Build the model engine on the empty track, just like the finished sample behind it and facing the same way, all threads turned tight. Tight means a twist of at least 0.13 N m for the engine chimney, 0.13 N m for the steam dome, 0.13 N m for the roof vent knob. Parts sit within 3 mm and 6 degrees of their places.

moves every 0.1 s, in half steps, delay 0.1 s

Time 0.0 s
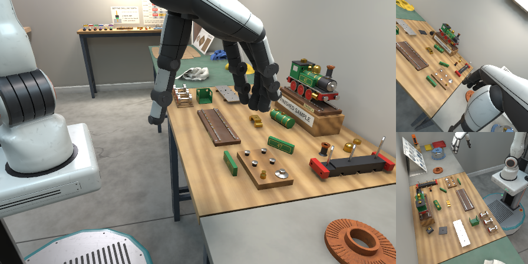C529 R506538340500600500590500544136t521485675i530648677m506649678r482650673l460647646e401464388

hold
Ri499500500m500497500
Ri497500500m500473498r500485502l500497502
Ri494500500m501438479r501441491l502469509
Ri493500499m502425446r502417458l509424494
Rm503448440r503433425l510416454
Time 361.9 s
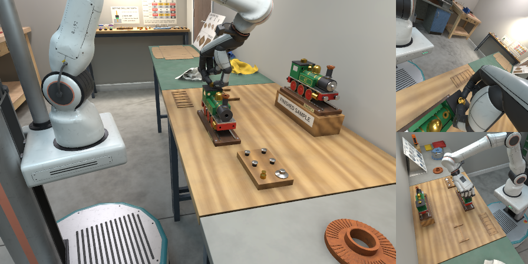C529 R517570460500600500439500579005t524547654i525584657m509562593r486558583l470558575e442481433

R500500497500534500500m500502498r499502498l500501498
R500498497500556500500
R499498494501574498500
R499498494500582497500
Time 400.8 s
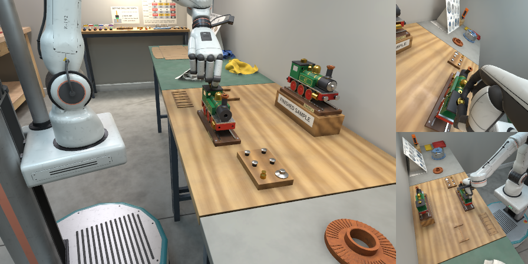C529 R516571458502600500514500401006t523546654i526583656m509564589r486561579l469560572e421475440

Rt500497500i499502500
Rt500494500i499507500m500499503r500499502l500499502
Rt501495501i499509501m500499508r500500505l500500504
Rt501498501i499506501m500499508r500499506l500498505
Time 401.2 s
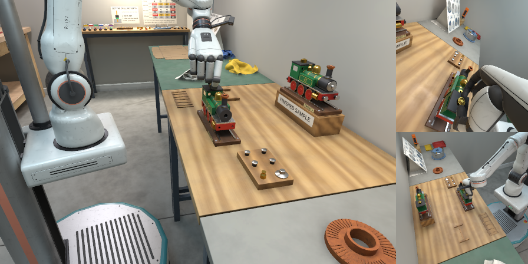C529 R516571459501600500514500401012t523542654i525587656m509564589r486561580l469560573e421475441

Rt501501501m500500509r500499504l501497508
R498500499500496500500m500499508r500496506l502497505
R500500497500474500500m500499507r500498506l501498504
R500498497500450500500m500500503r500498505l501500502
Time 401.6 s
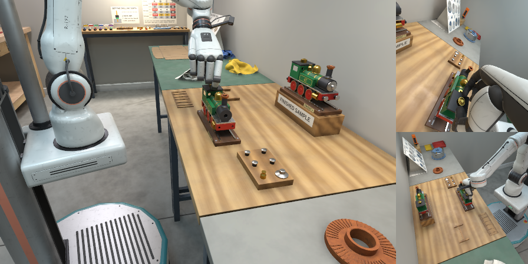C529 R516571459501600500515500401015t524540655i524592656m509563601r486559587l469556581e421475440

R500498497500428500500m500500502r500500503l500500502
R503500497500414500500r500500502l500500502
R501500496501412498500
R500498497503416500500l501500501
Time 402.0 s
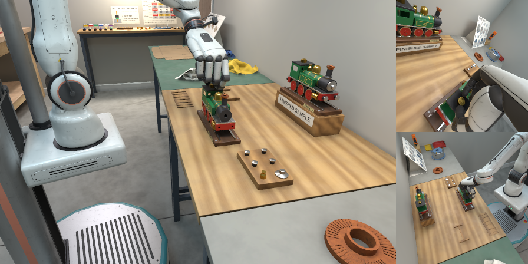C529 R516571458500600500562500421015t524541655i524593656m509562605r486557593l469556584e408474433

R501498498501422498500r500500501
R501500498503430497500i500500501
R500500500504444498500
R501500498501454498500
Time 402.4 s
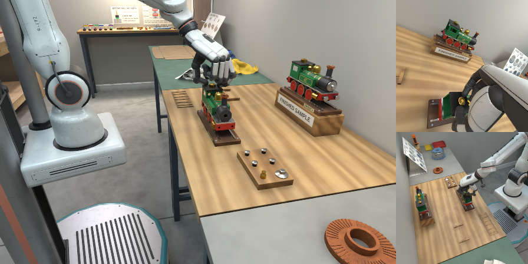C529 R516571458499600500595500470015t524541655i524593656m509562605r486557594l470556585e393475426

R501500498501460498500
R501500498501464498500
R501500498501468498500
R501500498503470500500
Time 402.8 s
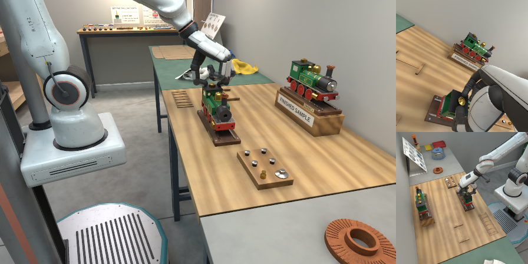C529 R517571458500600499600500502015t524541655i524592657m509562605r486557594l470556585e389475427

R500500500502472501500
R502500501500472500500
R502500501500472500500
R501500498502472501500
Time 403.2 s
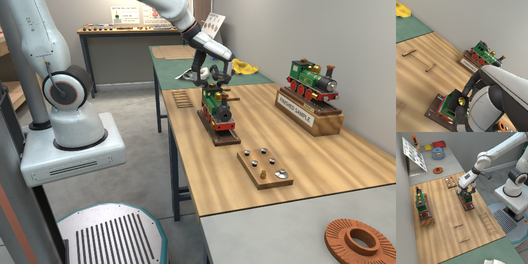C529 R517571458500600500597500524015t524541655i524592657m509562605r486557594l470556585e389475429

R501502498502470501500
R500502500501468498500
R500502500501466498500
R500502500502464501500
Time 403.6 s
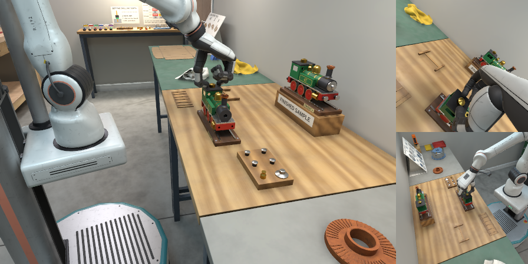C529 R517571458500600500589500545015t524541655i524592657m509562605r486557594l470556585e392475431

R500502500502466501500
R500502500500472500500
R500502500500484500500
Ri499500500
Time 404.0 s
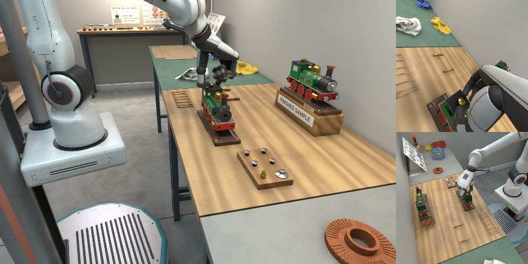C529 R518571459501600500575499566015t524541655i524592657m509562605r486557594l470556585e398474432

hold
R497502500499500502500
hold
hold
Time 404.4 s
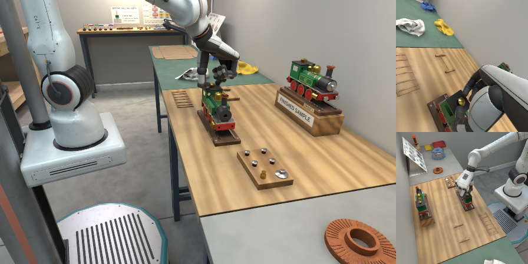C529 R518571459500600500573499568015t524541655i524592656m509562605r486557594l470556585e399474432

R498502499t500503499i500498500
Rt500505499i500495500
Rt500504500
Rt500503500i500496500
Rt500497500i500496500
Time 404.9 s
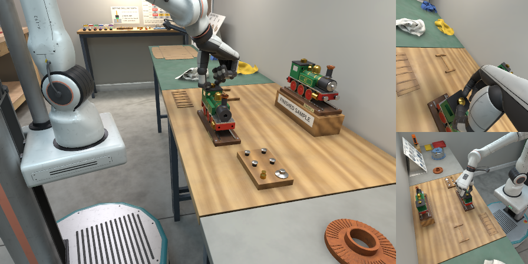C529 R517571459500600500573500568009t524545655i525588656m509562605r486557594l470556585e399474432

Ri500496501
Ri500496501
Rt501504499i500499499r500500499l500500499
R498502499500508500500t501511497i501493496m500500496r500500496l500500497
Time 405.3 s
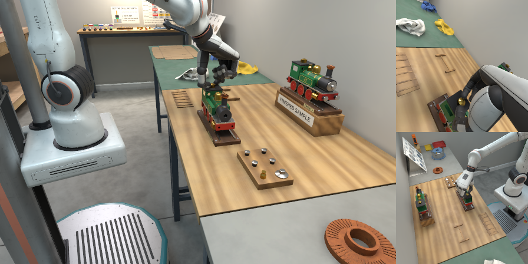C529 R518571459500600500573500568009t524543654i525584656m509562605r486557594l470556585e399474432

R498502499500516500500t502516494i502488493m500499495l501500496
R498500499500522500500t502515494i503487493m500500495r500500496l501501496
R498500499500524500500t502515495i502486494m500500495r500500496l501501496
R498500499498524499500t503515495m500500496r500500496
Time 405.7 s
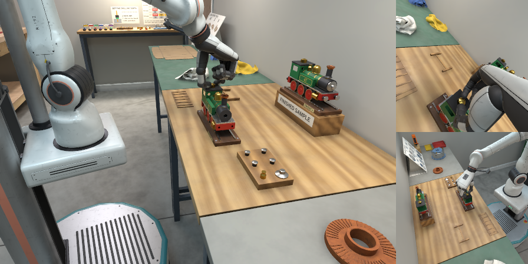C529 R517572458500600500582500558004t523547653i526583655m509562600r486557589l470556580e397474431

R498500499498522499500m500500496r499501496l500501497
R498502499500522500500t504515494m500500496r499501496l500501497
R498502499500522500500i503486493m500500496r500501496l500501497
R498502499498520499500m500500496r500501496l500501497
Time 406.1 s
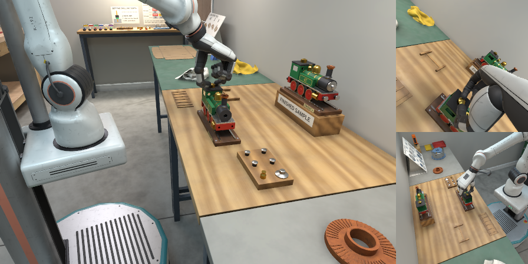C529 R517571458500600501590500543004t522547654i526583656m509562594r486558584l470558576e393475431

R498502499498518499500
R497502500499518502500m500501497r499502498l500501498
R497502500499518502500
R498504499500518500500m500502499r500502499
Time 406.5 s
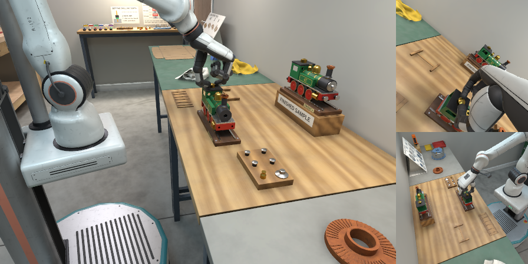C529 R517571458500600500595500530004t521547654i527583656m509562590r486559580l469559573e390475430

R498504499500518500500
R498504499497518500500
R498504499497518500500
R500502500500518500500t507515494r499501499
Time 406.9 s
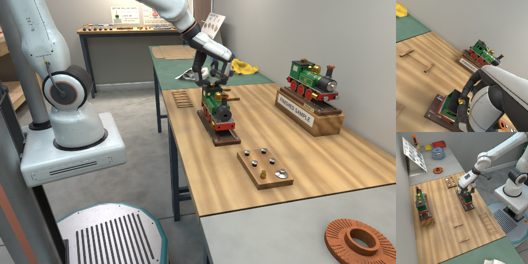C529 R517571458500600500599500517005t521547654i527583656m509564589r486560580l469559573e389475429

R500502500500520500500
R498504499500518500500
R499504502499514502500
hold
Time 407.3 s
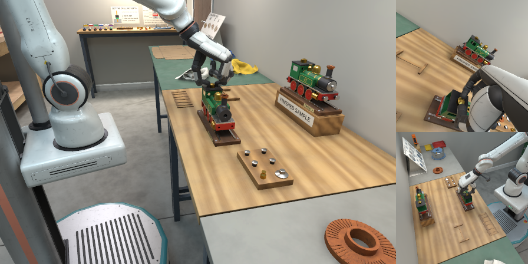C529 R517571458500600501600500504005t522547654i527583655m509564589r485561579l469559572e389475427

hold
hold
Rt507515493i501488494
hold
hold
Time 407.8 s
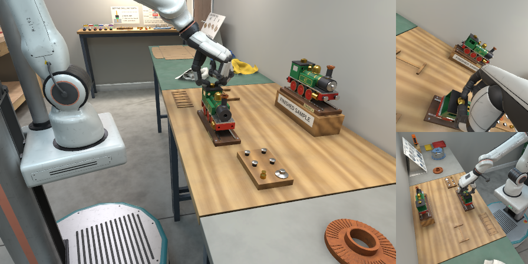C529 R517571458500600500600500502005t522547654i526583655m509564589r485561579l469559572e389475427

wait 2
Rt504509496i501493497
Rt500501500i500499500
Rt500499500i500501500
Rt501498500i500502500
Rt501498500i500502500
